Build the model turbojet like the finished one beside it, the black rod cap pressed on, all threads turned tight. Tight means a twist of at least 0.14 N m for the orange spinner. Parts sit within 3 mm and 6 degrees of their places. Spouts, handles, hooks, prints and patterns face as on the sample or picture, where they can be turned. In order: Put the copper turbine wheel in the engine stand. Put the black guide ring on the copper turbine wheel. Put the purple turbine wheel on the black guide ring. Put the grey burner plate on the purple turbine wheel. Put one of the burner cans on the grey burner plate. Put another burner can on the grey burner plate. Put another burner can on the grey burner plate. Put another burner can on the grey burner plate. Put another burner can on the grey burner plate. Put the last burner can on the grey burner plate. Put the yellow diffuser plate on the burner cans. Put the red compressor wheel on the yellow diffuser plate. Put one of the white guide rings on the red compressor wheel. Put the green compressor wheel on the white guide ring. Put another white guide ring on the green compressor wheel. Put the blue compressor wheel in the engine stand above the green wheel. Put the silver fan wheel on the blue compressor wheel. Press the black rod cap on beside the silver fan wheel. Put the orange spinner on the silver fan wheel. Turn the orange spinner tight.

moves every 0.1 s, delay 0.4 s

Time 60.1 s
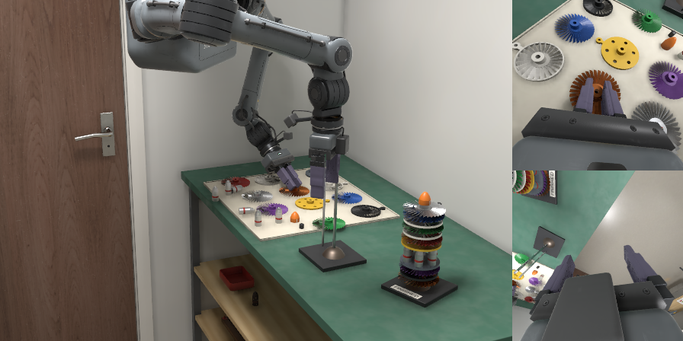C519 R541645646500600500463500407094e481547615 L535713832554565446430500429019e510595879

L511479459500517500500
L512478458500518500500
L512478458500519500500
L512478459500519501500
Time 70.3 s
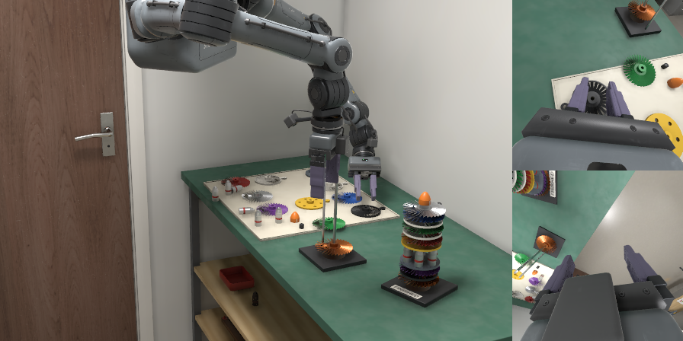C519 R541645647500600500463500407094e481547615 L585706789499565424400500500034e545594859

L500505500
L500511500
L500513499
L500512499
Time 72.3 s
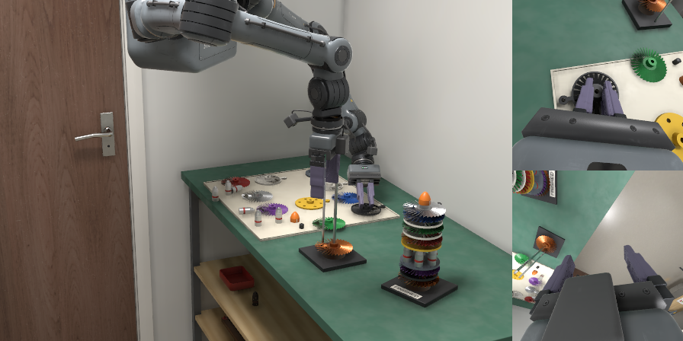C519 R541645646500600500463500407094e481547615 L585711789502564424400500497019e544599856

L518465471499481499500
L518464471499481499500
L518464471500481500500
L519464472500481500500
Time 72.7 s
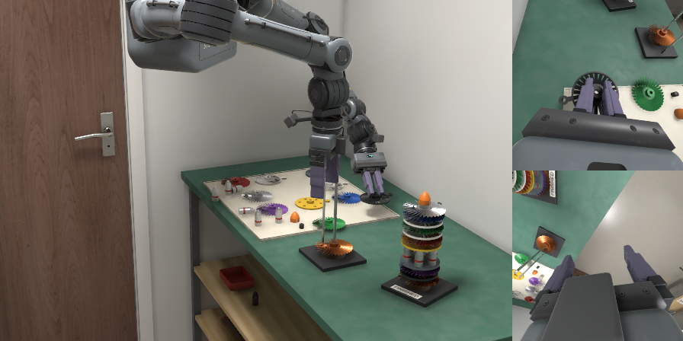C519 R541645646500600500463500407094e481547615 L592698780518565426403500477019e543593862

L518465472500482500500
L518465472500482500500
L519465473500481500500
L518465473500481500500
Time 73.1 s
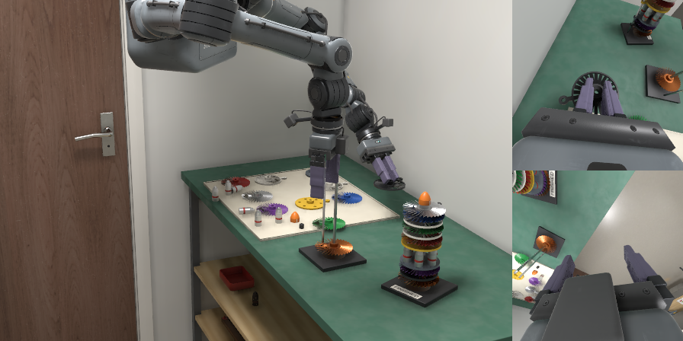C519 R541645646500600500463500407094e481547615 L600682767539564434414500450019e543589864

L517466473500481500500e518504477
L517465473500481500500
L517465474501481499500
L516468476501483500500
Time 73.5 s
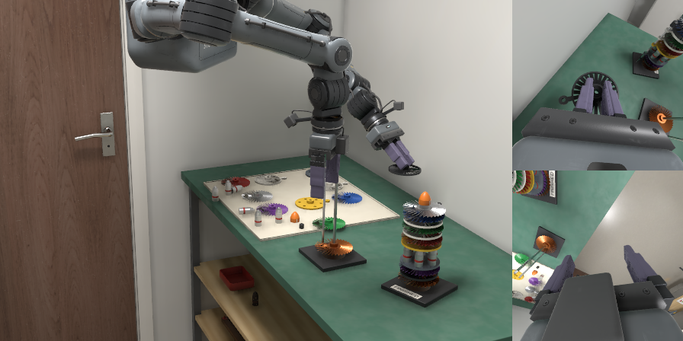C519 R541645646500600500463500407094e481547615 L608666755556564447431500427019e546590860

L512475482500487500500
L508484489500491500500
L503493495
hold
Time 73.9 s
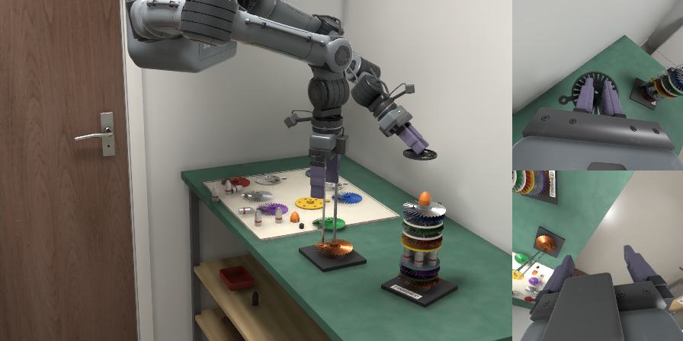C519 R541645646500600500463500407094e481547615 L615651743568564465455500411019e554593848

hold
L500500500
hold
B498498500
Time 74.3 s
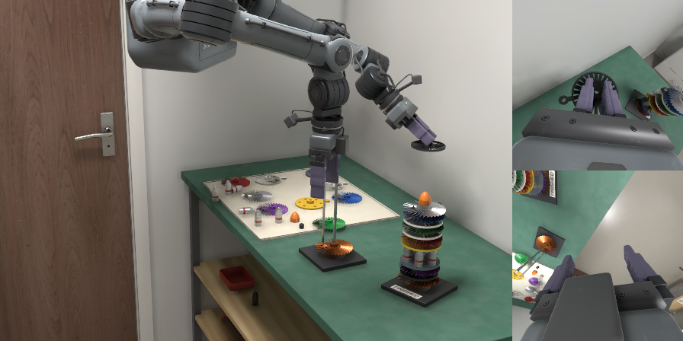C519 R541645646500600500463500407094e481547615 L618645739572564473465500406019e558596839

B491490500
L499501500500499500500 B481480500
B471471500
L498501499 B464464500
B460460500
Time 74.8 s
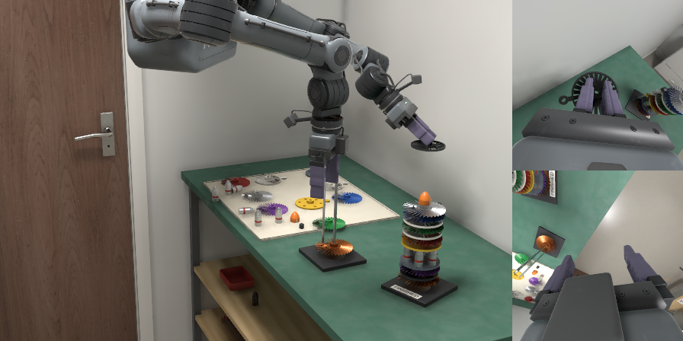C519 R540645646500600500463500407094e481547614 L618645739572564473464500407019e558596838

B458458499
B459459499
B463463500
B470470500
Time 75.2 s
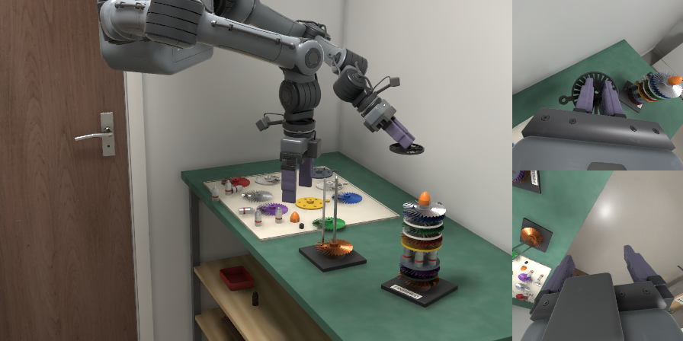C519 R522645639500600500463500407094e466547608 L600645731572564473465500406019e543596832

B478477500
B487487500
hold
hold
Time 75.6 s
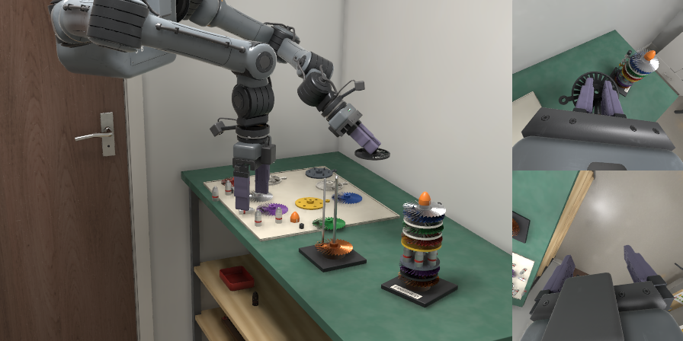C519 R499645629500600500462500407094e442547598 L577645721572564473465500406019e520596822

hold
hold
hold
hold
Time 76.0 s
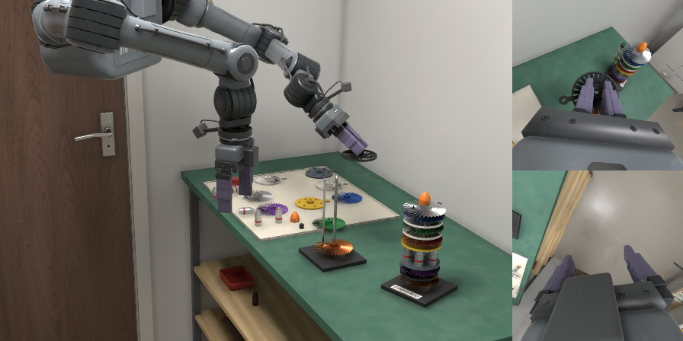C519 R493645626500600500462500407094e433547594 L571645718572564473465500406019e511596818

L494501499500498500500
L486502498500495500500
L473504495500491500500
L463505493500488500500
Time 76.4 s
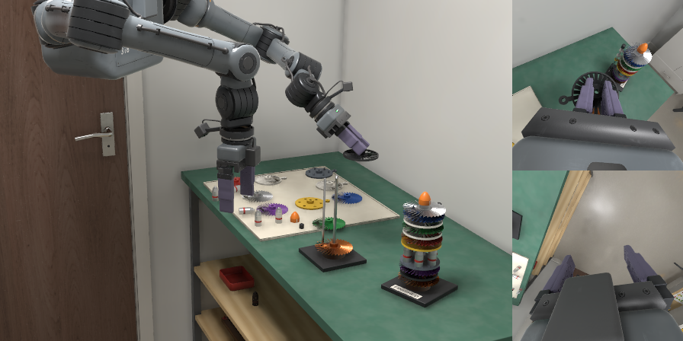C519 R494645626500600500462500407094e434547594 L572645719572564473465500406019e512596818

L457507492500486500500
L455507493500485500500
L455507493501486500500
L459506493501487500500
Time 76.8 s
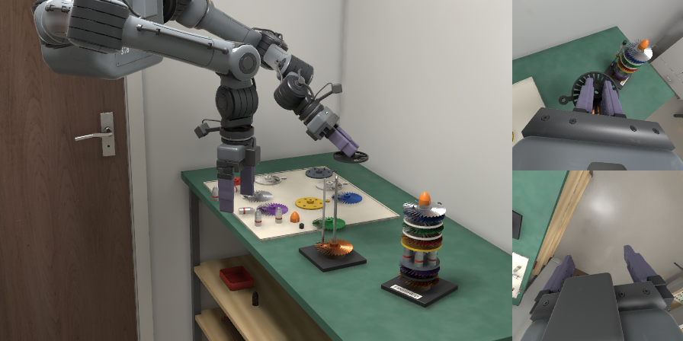C519 R494645626500600500462500407094e434547594 L563646717574564480475500403019e511600815

L470504495500490500500
L481503497500493500500
L492501499
L498501499
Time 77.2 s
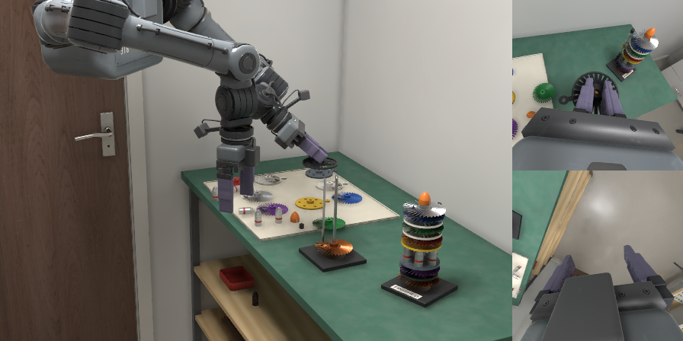C519 R493645626500600500462500407094e434547594 L543649714576564497495500400019e502616804

hold
hold
hold
hold
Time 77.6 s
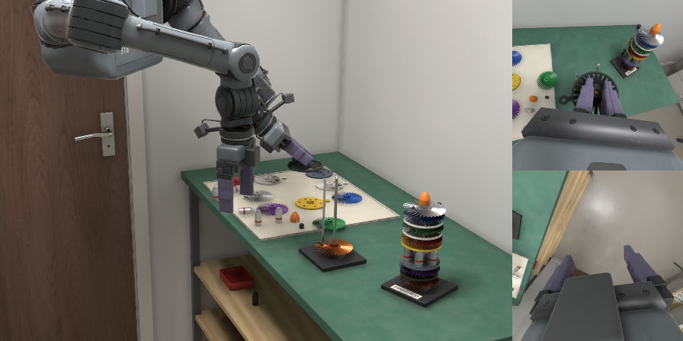C519 R493645626500600500462500407094e434547594 L536650712577564503504500400019e499621798

hold
L501500500
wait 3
L506499501
L515499501
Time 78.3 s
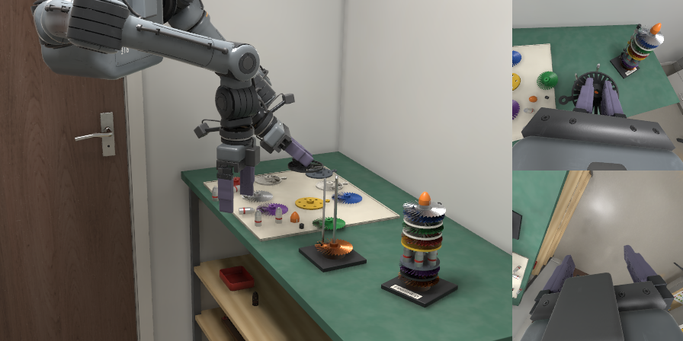C519 R493645626500600500462500407094e434547594 L537650712576564503504500400019e499621798

L527500501
L536500501
L537500501
L531501501
L518506500
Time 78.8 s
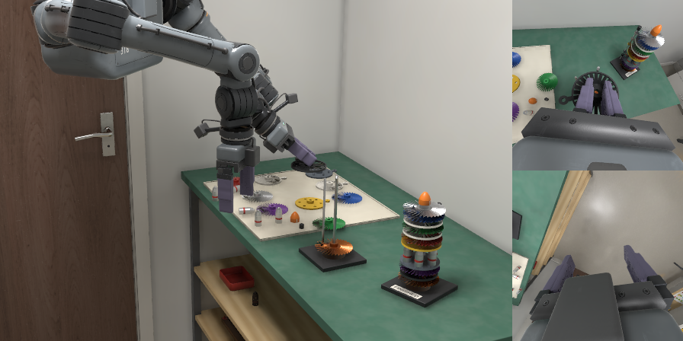C519 R493645626500600500462500407094e434547594 L540650713576564503504500400019e499620798

L507509500
L501506500
hold
L500501500
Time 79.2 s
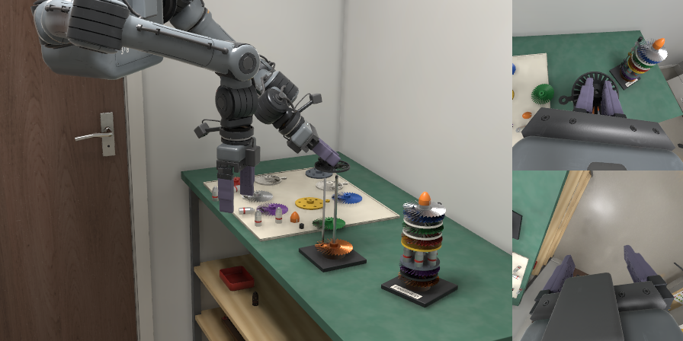C519 R493645626500600500462500407094e434547594 L555651713576564503504500400019e504616798

hold
hold
L500502500
L500504500
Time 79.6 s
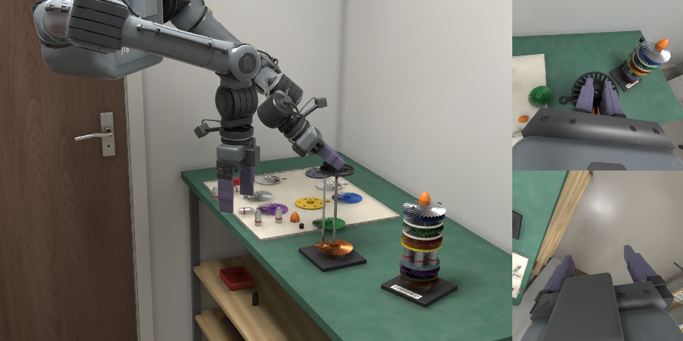C519 R493645626500600500462500407094e434547594 L557653713577564503504500400019e506614798

L500505500
L500505500
L500506500500500501500
L501506500500500504500
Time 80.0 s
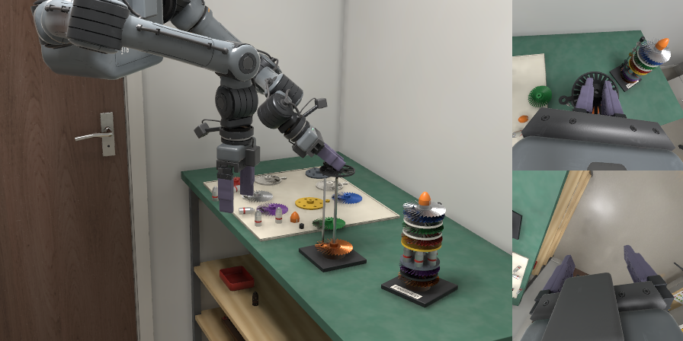C519 R493645626500600500462500407094e434547594 L557654713576564503504500400019e506614798

L501506500500500505500
L501508501500500505500
L502504500499500503500
L501503500
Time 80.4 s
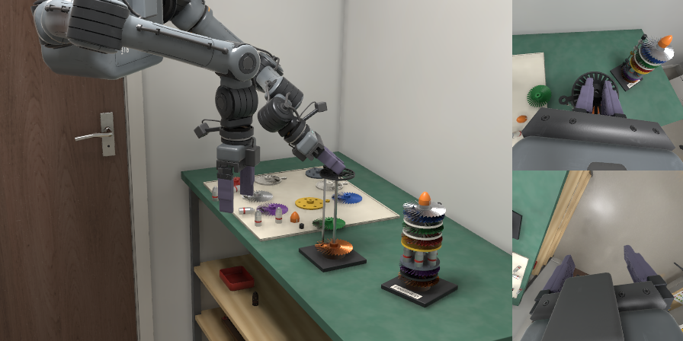C519 R493645626500600500462500407094e434547594 L557656713576565503504500400019e507613798

L501502500500500498500
L500503500501500496500
L500504500500500495500
L500504500500500495500
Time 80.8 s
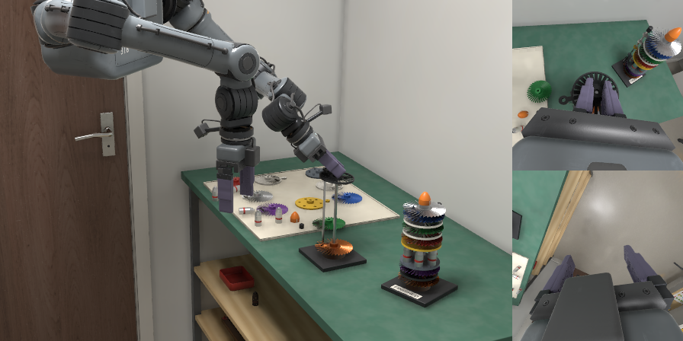C519 R493645626500600500462500407094e434547594 L557658713571570503504500400019e503617798

L500504501500500497500
L500505500
L501506500
L501506500
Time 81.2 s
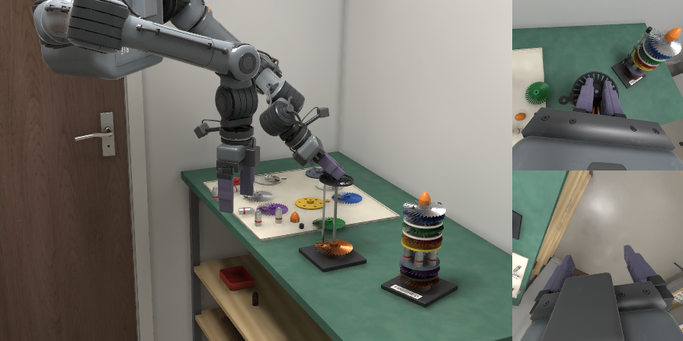C519 R493645626500600500462500407094e434547594 L557660713575566503504500400019e507613798

L501505500
L501505500
L501505501
L501506500
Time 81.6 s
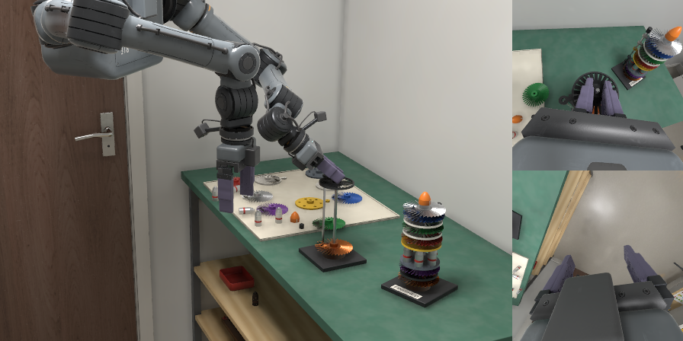C519 R493645626500600500462500407094e434547594 L557662713576564503504500400019e509610798

L501504500
hold
hold
L501507501
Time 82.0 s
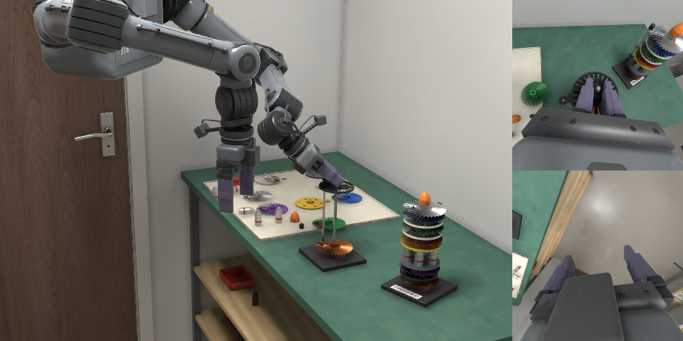C519 R493645626500600500462500407094e434547594 L557664713576565503504500400019e510609797

L501516501
L501524500
L501530500
L501533500
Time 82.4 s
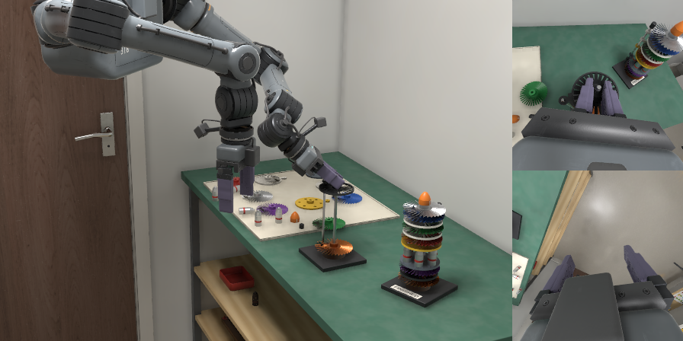C519 R493645626500600500462500407094e434547594 L557666713576565503504500400019e510609797

L501533500
L501533500
L501533500
L501532501
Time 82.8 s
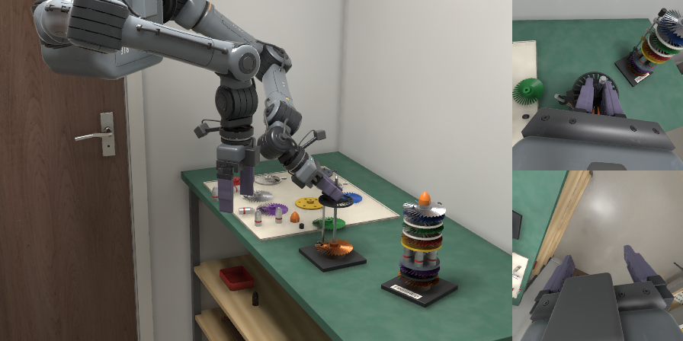C519 R493645626500600500462500407094e434547594 L557676713577564503504500400019e513606794

L501531500
L501526500
L501518500500500500515
L501509500
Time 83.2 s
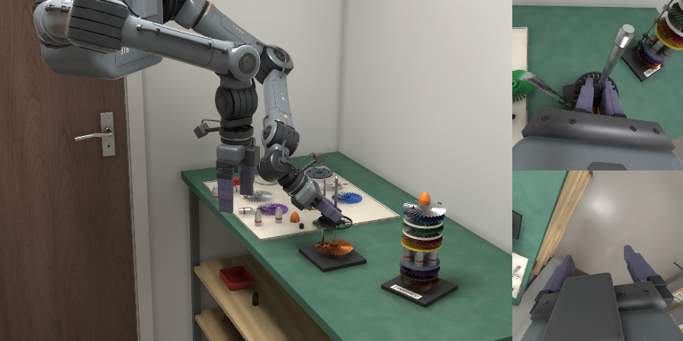C519 R493645626500600500462500407094e434547594 L557691713577564503504500400019e513606787

L501503500
hold
hold
hold
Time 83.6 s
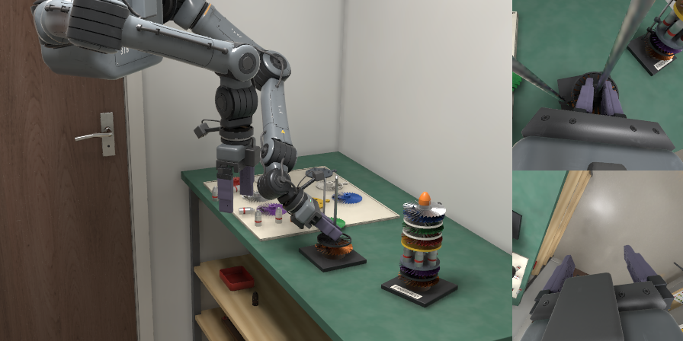C519 R493645626500600500462500407094e434547594 L557702713577564503504500400019e511608781

hold
hold
hold
hold
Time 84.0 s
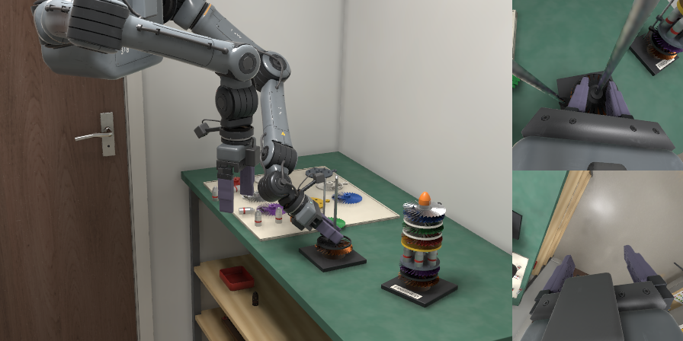C519 R494645626500600500462500407094e434547594 L557703713577564503504500400034e511609780

hold
Le496505505
Le492511510
L499501501e490514511
Le488514510
Le487514508
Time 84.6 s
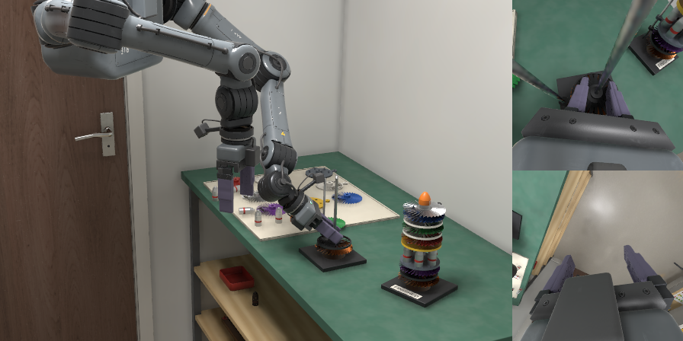C519 R493645626500600500462500407094e434547594 L557702713577564503504500400034e511609780

Le486515506
Le485516505
Le484515503
Le483515501
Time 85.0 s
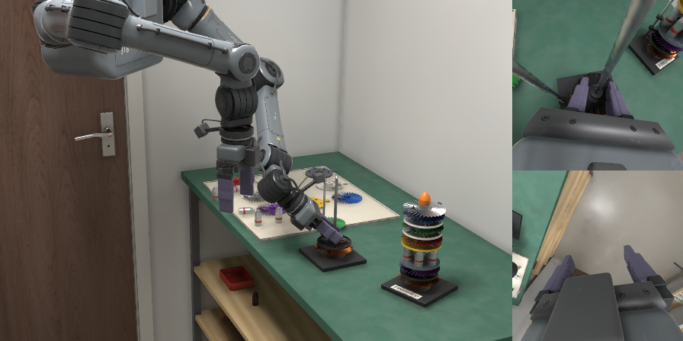C519 R493645626500600500462500407094e434547594 L557702713576565503504500400034e507614785

Le481516499
Le479516498
Le478516496
Le477516494
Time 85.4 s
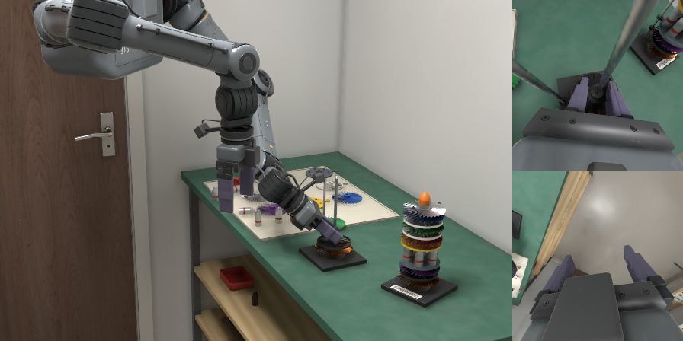C519 R493645626500600500462500407094e434547594 L557703713576565503504500400034e500621787

Le475516493
Le474515491
L498499499e475513490
L493496500e483508496
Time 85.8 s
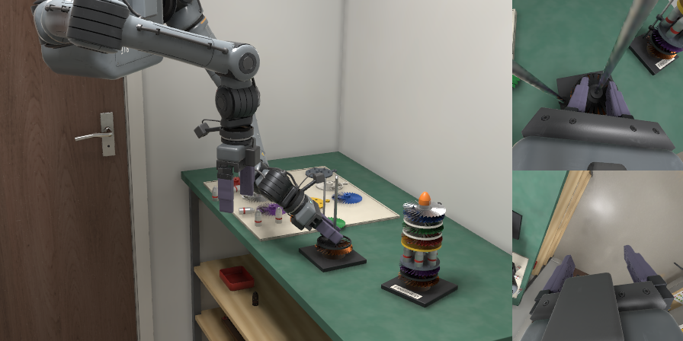C519 R493645626500600500462500407094e434547594 L557703713576565503504500400034e491628786

L486491501
L477486506
L470484513
L472489529
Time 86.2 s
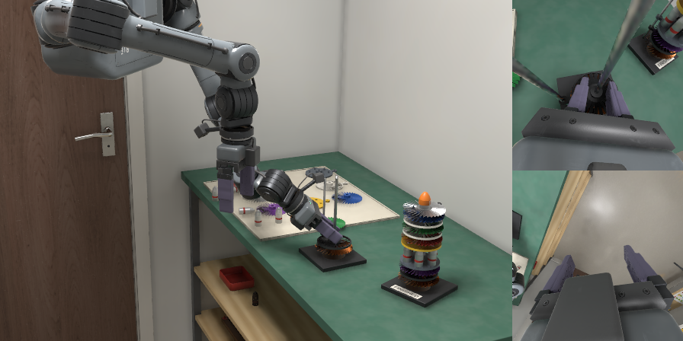C519 R493645626500600500462500407094e434547594 L556702713576565503504500400034e480635783

L479495543
L482498550
L482499550500501500500
L482501550
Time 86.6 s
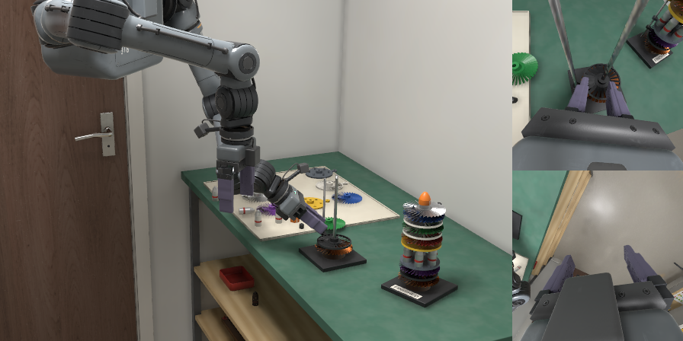C519 R493645626500600500462500407094e434547594 L545696717576564503504500400034e478635788

L483502551
L483503551
L483505550500501500500
L483507550
